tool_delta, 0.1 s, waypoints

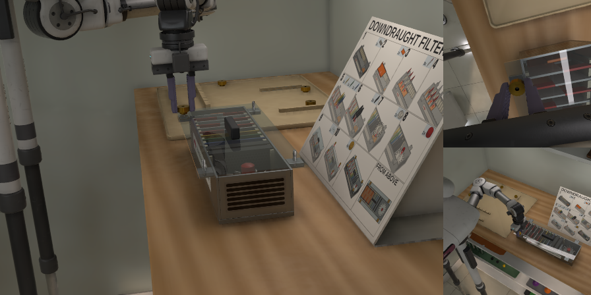R -99 330 1326, 0 100 0, 99 0 16, 24. Base. Camera 1232, -2 30 95, 100 6 0

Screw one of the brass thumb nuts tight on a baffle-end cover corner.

R500500500500500501510 B500500500
